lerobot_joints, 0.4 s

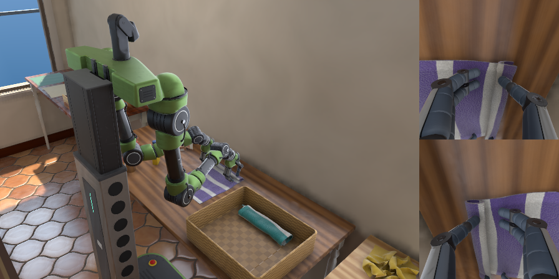R joints -17 1 103 -16 -56 -160, 559 -108 835, 17 0 -99, -99 0 -17, 32, tips 0 -25 146, 12 24 147, -12 24 147. L joints -19 2 102 -18 -57 -157, 560 91 834, 16 0 -99, 99 0 16, 31, tips 0 25 146, 12 -24 147, -12 -24 146. Torso joints 629. Base. Camera -565 -1195 1920, 58 66 -48, 76 -65 1
{"right_j1.pos": -17.1, "right_j2.pos": 1.1, "right_j3.pos": 103.0, "right_j4.pos": -15.9, "right_j5.pos": -56.4, "right_j6.pos": -159.8, "right_grip.pos": 25, "right_thumb_x.pos": 0.0, "right_thumb_y.pos": -24.9, "right_thumb_z.pos": 145.5, "right_index_x.pos": 11.5, "right_index_y.pos": 23.9, "right_index_z.pos": 146.5, "right_middle_x.pos": -11.5, "right_middle_y.pos": 24.0, "right_middle_z.pos": 146.6, "left_j1.pos": -19.4, "left_j2.pos": 2.3, "left_j3.pos": 101.7, "left_j4.pos": -17.6, "left_j5.pos": -57.4, "left_j6.pos": -157.4, "left_grip.pos": 25, "left_thumb_x.pos": 0.0, "left_thumb_y.pos": 24.7, "left_thumb_z.pos": 145.6, "left_index_x.pos": 11.5, "left_index_y.pos": -24.0, "left_index_z.pos": 146.7, "left_middle_x.pos": -11.5, "left_middle_y.pos": -23.7, "left_middle_z.pos": 146.3, "t1.pos": 629.3, "forward.pos": 0.0, "left.pos": 0.0, "turn_left.pos": 0.0}

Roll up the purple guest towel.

{"right_j1.pos": -17.1, "right_j2.pos": 1.5, "right_j3.pos": 104.0, "right_j4.pos": -15.7, "right_j5.pos": -57.7, "right_j6.pos": -160.1, "right_grip.pos": 17, "right_thumb_x.pos": 0.0, "right_thumb_y.pos": -16.9, "right_thumb_z.pos": 143.5, "right_index_x.pos": 11.5, "right_index_y.pos": 17.9, "right_index_z.pos": 145.5, "right_middle_x.pos": -11.5, "right_middle_y.pos": 18.0, "right_middle_z.pos": 145.6, "left_j1.pos": -19.7, "left_j2.pos": 2.6, "left_j3.pos": 102.7, "left_j4.pos": -17.6, "left_j5.pos": -58.7, "left_j6.pos": -157.6, "left_grip.pos": 17, "left_thumb_x.pos": 0.0, "left_thumb_y.pos": 16.8, "left_thumb_z.pos": 143.6, "left_index_x.pos": 11.5, "left_index_y.pos": -18.0, "left_index_z.pos": 145.6, "left_middle_x.pos": -11.5, "left_middle_y.pos": -18.7, "left_middle_z.pos": 145.3, "t1.pos": 629.4, "forward.pos": 0.0, "left.pos": 0.0, "turn_left.pos": 0.0}
